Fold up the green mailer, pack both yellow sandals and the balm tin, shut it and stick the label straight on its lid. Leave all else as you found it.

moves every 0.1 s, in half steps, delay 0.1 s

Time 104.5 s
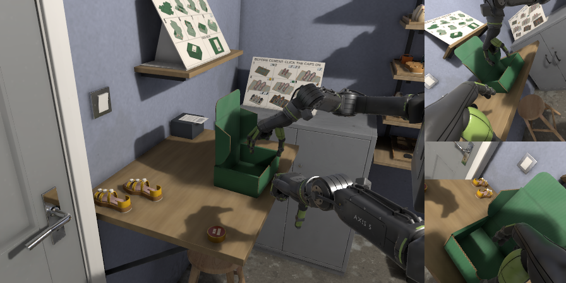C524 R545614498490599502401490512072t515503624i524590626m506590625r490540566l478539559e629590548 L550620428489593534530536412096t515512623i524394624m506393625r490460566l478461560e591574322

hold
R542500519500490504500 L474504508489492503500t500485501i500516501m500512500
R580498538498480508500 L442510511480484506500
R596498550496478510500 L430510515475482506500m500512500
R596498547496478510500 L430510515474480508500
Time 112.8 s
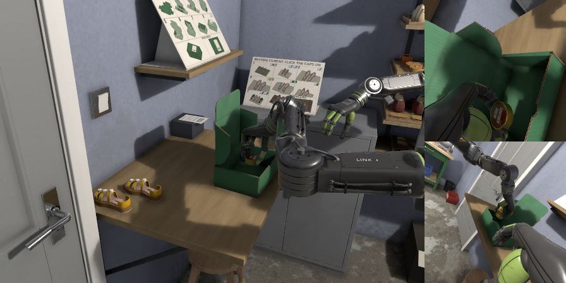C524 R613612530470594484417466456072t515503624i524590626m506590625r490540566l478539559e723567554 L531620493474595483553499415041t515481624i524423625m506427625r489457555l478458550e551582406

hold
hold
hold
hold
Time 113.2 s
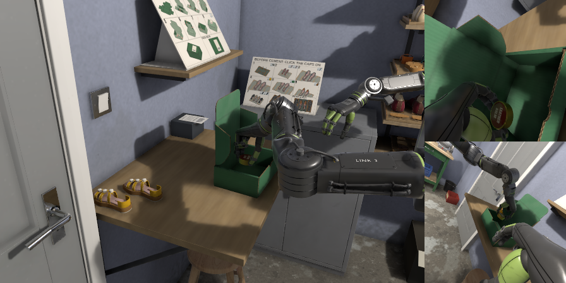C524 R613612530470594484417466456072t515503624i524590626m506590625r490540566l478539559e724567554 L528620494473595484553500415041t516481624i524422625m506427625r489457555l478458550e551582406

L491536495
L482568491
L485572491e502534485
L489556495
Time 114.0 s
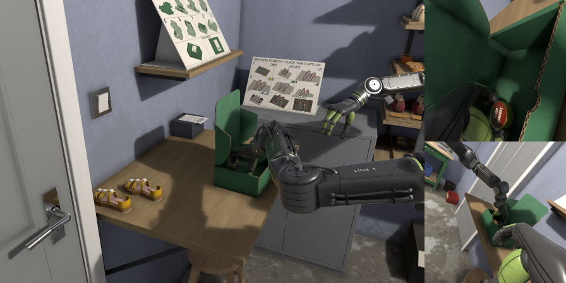C524 R613612530470594484417466456072t515503624i524590626m506590625r490540566l478539559e724567554 L523639492474595484553500415041t516481624i524422625m506427625r489457555l478458550e552591404

hold
hold
Lt500489498i499506499m500505499
Lt500496500i500502500m500502500
Lt500501500i500499500m500499500
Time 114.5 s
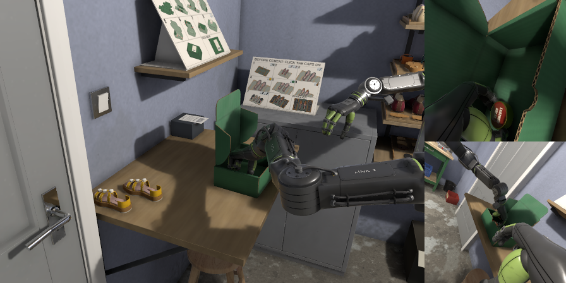C524 R613612530470594484417466456072t515503624i524590626m506590625r490540566l478539559e723567554 L523640492473595484553500415041t516481624i523423625m506427625r489457555l478458550e552592404

Lt500503500i500497500m500497500
Lt500505500i500494500m500495500
Lt500510500i500489500m500487500r500502504l501502504
Lt500508500i500488500m500490500l500501503
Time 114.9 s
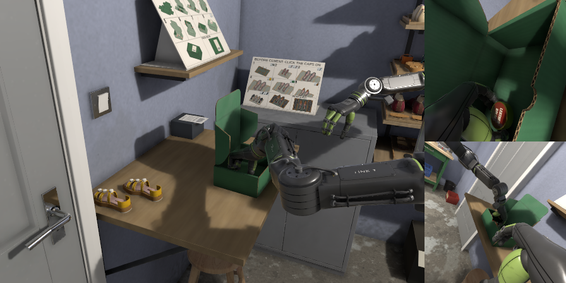C524 R613612530470594484417466456072t515503624i524590626m506590625r490540566l478539559e723567554 L523640492473595484553500415047t516485624i523421625m506424625r489457555l478458550e552592404

Lt499505500i501490500r500502507l501502506
Li501494500r500500504l500501503
Lr500500503l501502503
L504494500t500499500r500500502l501501503
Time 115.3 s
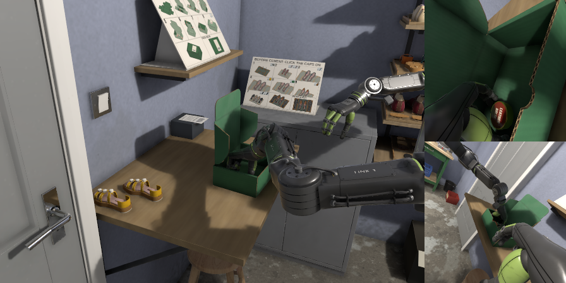C524 R613612530470594484417466456072t515503624i524590626m506590625r490540566l478539559e723567554 L523640492473595484553500415065t515492624i523409625m506415625r490459562l478460556e552592404

L512462503i500500499r500500502
L518426504500498500500i500505500r500500502
L525410506i500507500r500500502e493456503
L527412498500502500500l500499501
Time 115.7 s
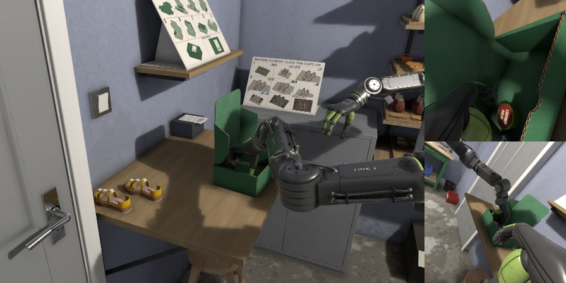C524 R613612530470594484417466456072t515503624i524590626m506590625r490540566l478539559e723567554 L524632492474595484553500415065t515492624i524409625m506415625r490459564l479462559e552588404

L532432463507508497500r500501501
L536454426513514494500
L537466405516516493500
L538470408514516492500
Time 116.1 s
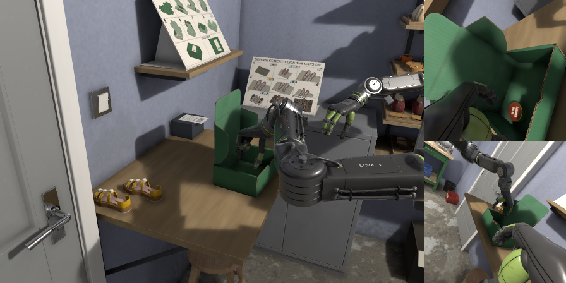C524 R613612530470594484417466456072t515503624i524590626m506590625r490540566l478539559e723567554 L531617486475596490549504413062t515492624i524414625m506415625r490460566l478461560e550582394

L527482444508510495500
R506502506 L512494484
hold
hold
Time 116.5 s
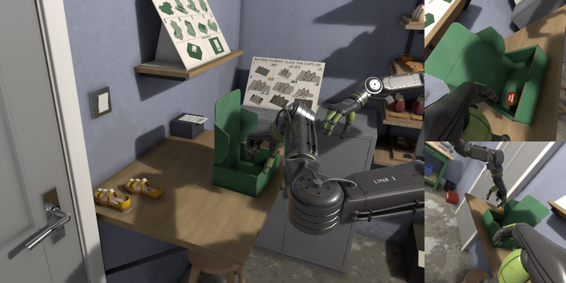C524 R613612529470594484417466456072t515503624i524590626m506590625r490540566l478539559e723567554 L536613473477597499542509410062t515492624i524414625m506415625r490460566l478461560e551583379

hold
hold
L505500496
hold
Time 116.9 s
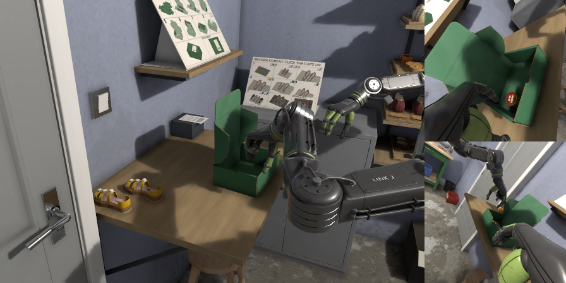C524 R613612530470594484417466456072t515503624i524590626m506590625r490540566l478539559e723567555 L536613473477597498542508410062t515491624i524414625m506415625r490460566l478461560e551583379

L504500500
hold
hold
hold
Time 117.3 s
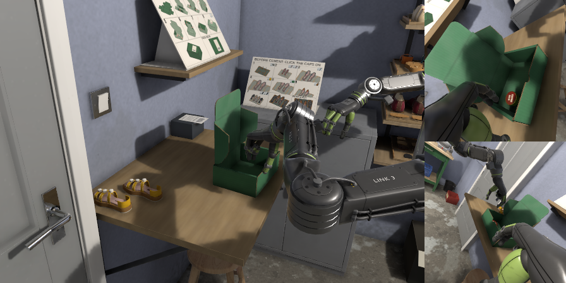C524 R613612530470594484417466456072t515503624i524590626m506590625r490540566l478539559e723567554 L536613473477597498542508410062t515491624i524414625m506415625r490460566l478461560e551583378

L520498460508508498500
L536498419515516495500e533506377
L541496399516518493500
L541496406516518493500
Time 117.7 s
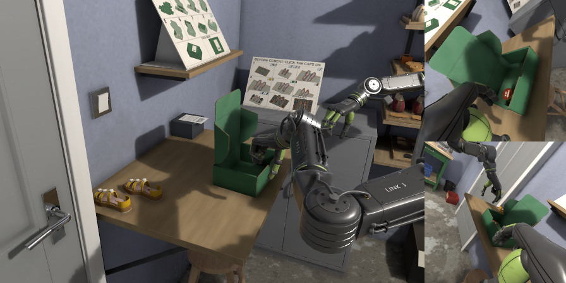C524 R613612530470594484417466456072t515503624i524590626m506590625r490540566l478539559e723567554 L540613462480598507536514408062t515491624i524414625m506415625r490460566l478461560e554583366

L529498445
L512500484
hold
hold
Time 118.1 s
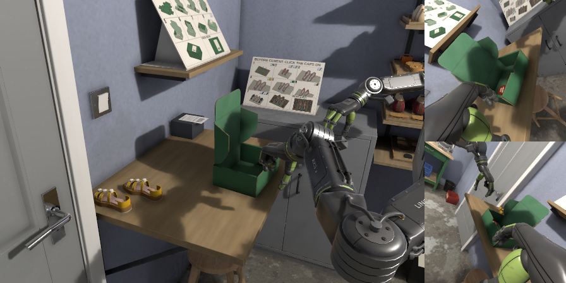C524 R613612529470594484417466456072t515503624i524590626m506590625r490540566l478539559e723568554 L545613452482597514530519406062t515491624i524414625m506415625r490460566l478461560e562583349

hold
hold
hold
L506500501
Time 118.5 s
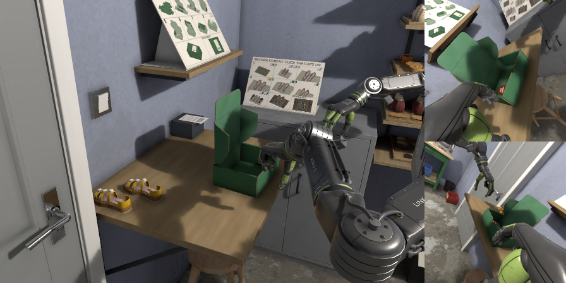C524 R613612529470594484417466456072t515503624i524590626m506590625r490540566l478539559e723567555 L544613452483598513530518406062t515491624i524414625m506415625r490460566l478461560e562583349

hold
hold
hold
hold
B500503497
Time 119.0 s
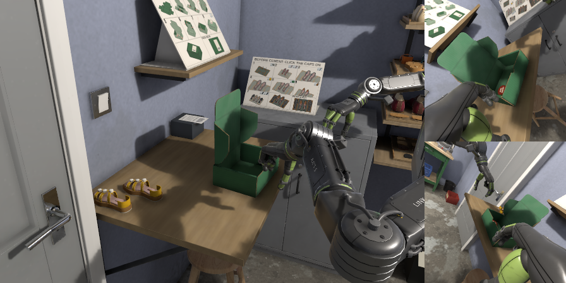C524 R613612530470594484417466456072t515503624i524590626m506590625r490540566l478539559e723568555 L545613452483598513530518406062t515491624i524414625m506415625r490460566l478461560e562583349

B500511487
L504500500501502498500 B501522473
B502533459
B503542447
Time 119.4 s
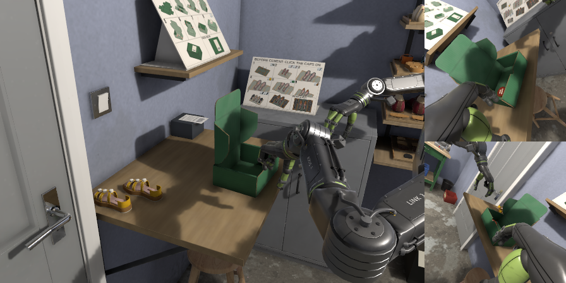C524 R615612529469594485415466460072t515503624i524590626m506590625r490540566l478539559e725568548 L544613454483598514526518405062t515491624i524414625m506415625r490460566l478461560e557583349

B503550438
B504556431
B505559427
B505558426
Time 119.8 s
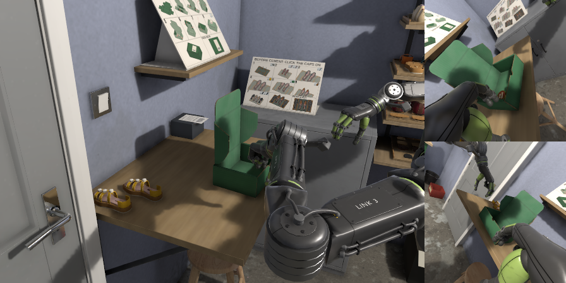C524 R621612517467594491409466475072t515503624i524590626m506590625r490540566l478539559e733568518 L537613456487598517508518402062t515491624i524414625m506415625r490460566l478461560e531583352

B504556429
R486500503 B504553434
B504548442
B503539452
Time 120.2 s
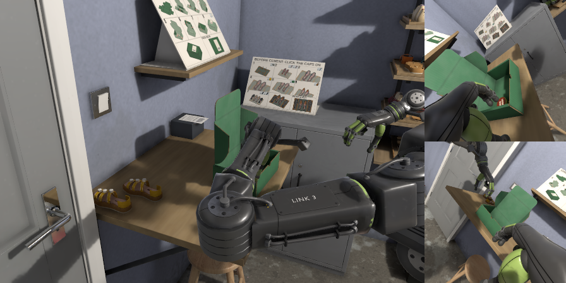C524 R625612504466594498406466495072t515503624i524590626m506590625r490540566l478539559e734569483 L531613463491598519487518402062t515491624i524414625m506415625r490460566l478461560e503583361

B502529464
B501517477
hold
hold
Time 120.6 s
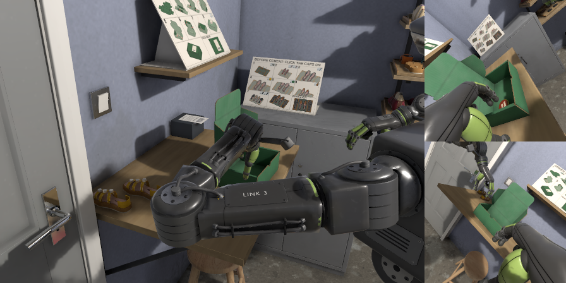C524 R625612497466594502406466506072t515503624i524590626m506590625r490540566l478539559e732569463 L527613466493598521476519405062t515491624i524414625m506415625r490460566l478461560e488583370

hold
L499498497
hold
hold
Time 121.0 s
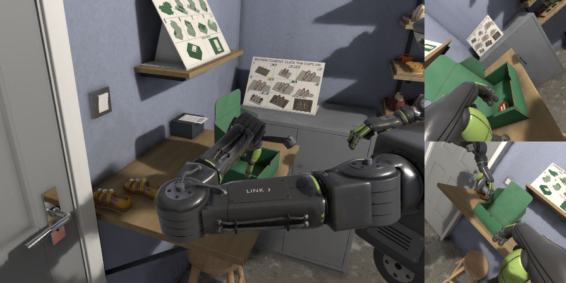C524 R627612498466594502406466506072t515503624i524590626m506590625r490540566l478539559e732569463 L529613467493598520476518405062t515491624i524414625m506415625r490460566l478461560e488583369

hold
hold
hold
L465508481498504503500
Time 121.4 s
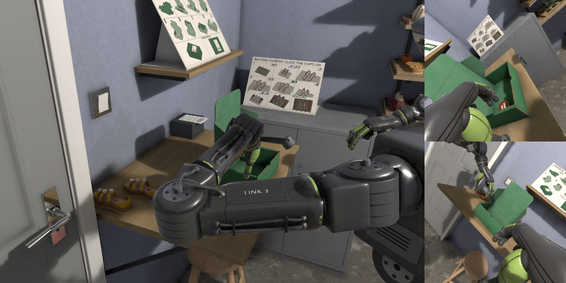C524 R626612497466594502406466506072t515503624i524590626m506590625r490540566l478539559e732569463 L528613467493598520476518405062t515491624i524414625m506415625r490460566l478461560e488583369

L425520466494508506500
L405522472493508507500
L404520493493508507500
L404518511491510506500
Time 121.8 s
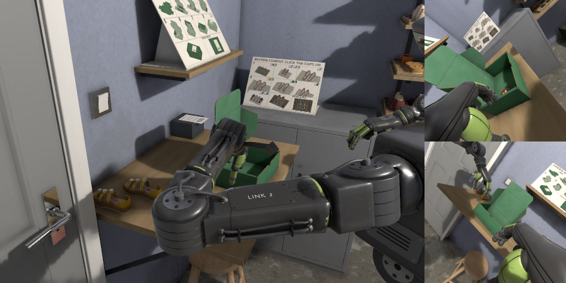C524 R626612497466594502406466506072t515503624i524590626m506590625r490540566l478539559e732569463 L515616462491598517471514405062t515491624i524414625m506415625r490460566l478461560e489582360

L402516522490510508500
L402516526492510509500
L404514526493508507500
L404516523493508507500
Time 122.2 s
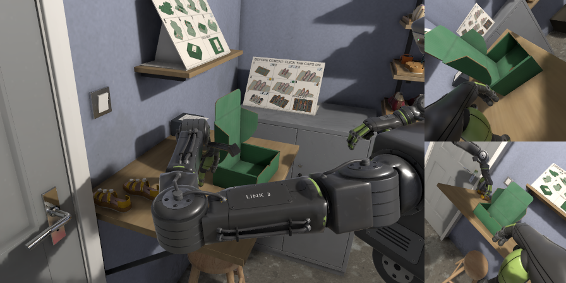C524 R626612497466594502406466506072t515503624i524590626m506590625r490540566l478539559e732569463 L494620466487598512464507407062t515491624i524414625m506415625r490460566l479461560e488583365

L404514523492510509500
L404514523492510509500
L404514523492508509500
L405516524494508510500
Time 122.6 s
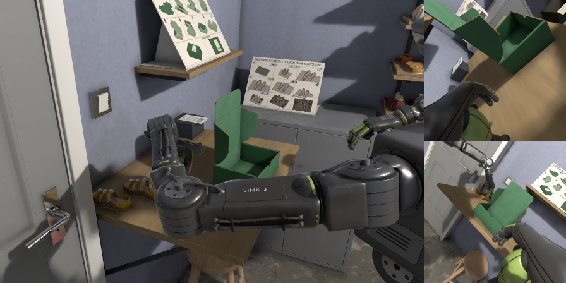C524 R626612497466594502406466506072t515503624i524590626m506590625r490540566l478539559e732569463 L473623471483598508457500410062t515491624i524414625m506415625r490460566l479461560e489585376

L412514521495508509500
L443508512494506506500
L477500503498502503500
L497498498
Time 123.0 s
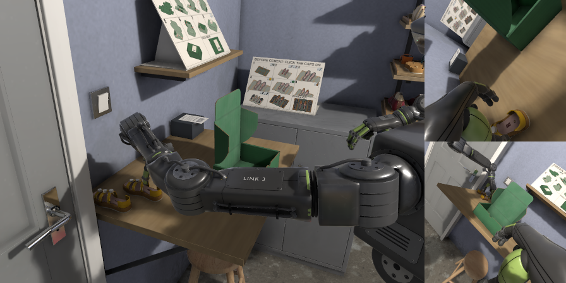C524 R626612497466594502406466506072t515503624i524590626m506590625r490540566l478539559e732569463 L455626476480598505452494413062t515491624i524414625m506415625r490460566l479461560e491584392

hold
hold
hold
L500498500
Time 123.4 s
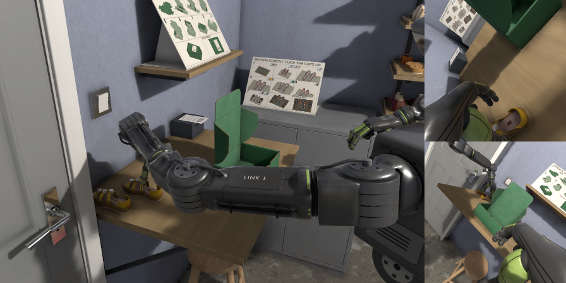C524 R626612497466594502406466506072t515503624i524590626m506590625r490540566l478539559e732569463 L455626476479598505452494413062t515491624i524414625m506415625r490460566l479461560e491584392

L499498502
L499496502
hold
hold
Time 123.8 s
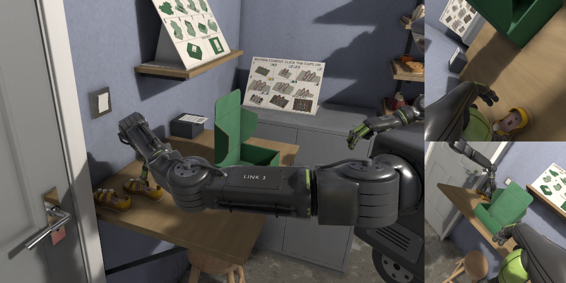C524 R626612497466594502406466506072t515503624i524590626m506590625r490540566l478539559e732569463 L454627476479598505452494413062t515491624i524414625m506415625r490460566l479461560e492584393

L501502498
L497526501e503504507
L495552504
L493554503500502500500
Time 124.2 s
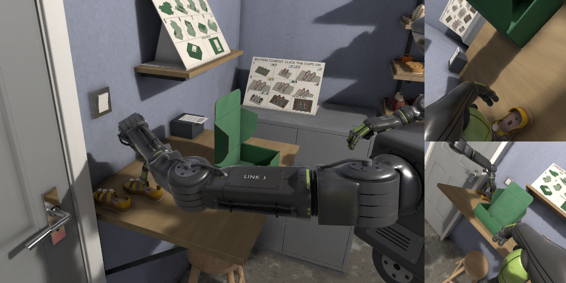C524 R626612497466594502406466506072t515503624i524590626m506590625r490540566l478539559e732569463 L454629476479598505452494412062t515491624i524414625m506415625r490460566l479461560e492584394

L493544500
L494534499
L494532499
L495522497
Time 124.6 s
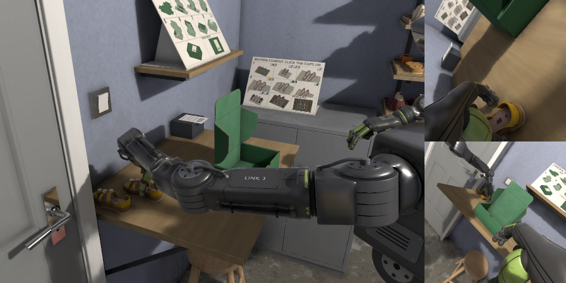C524 R626612497466594502406466506072t515503624i524590626m506590625r490540566l478539559e732569463 L452639478479598505451494413062t515491624i524415625m506415625r490460565l478461560e493588397

L496520495r500500501
hold
Li500499501
Lt500494500i500506501m500506500
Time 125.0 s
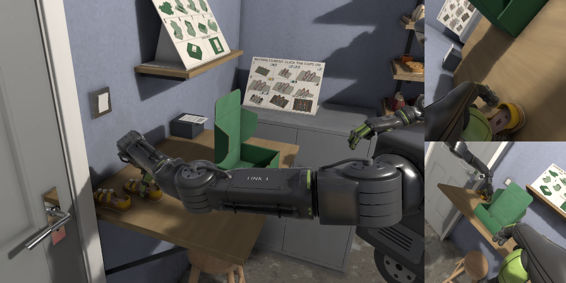C524 R627612497466594502406466506072t515503624i524590626m506590625r490540566l478539559e732569463 L452639478480598507451496413061t515492624i524416625m506415625r490460566l478461560e494589398

Lt500488500i500513501m500512500
Lt500501500i500512500m500512500
Lt500502500i500512500m500512500
Li500513500m500505500
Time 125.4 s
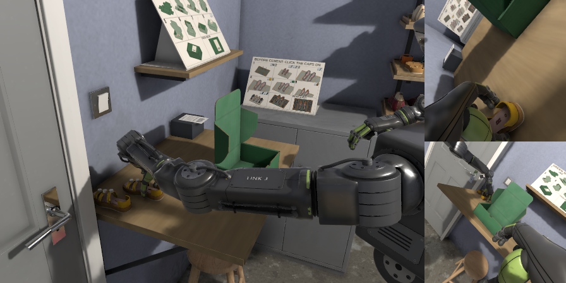C524 R627612497466594502406466506072t515503624i524590626m506590625r490540566l478539559e732569463 L453639479480598508451497413052t516489625i524419626m506424625r490460566l478461560e494589399

Li500513500m500505500
Lt500497500i499503499m500501499
Lt500488499i499507498m500505498r500500498l500500499
Lt501479497i499511497m500509497r500500497l501500497
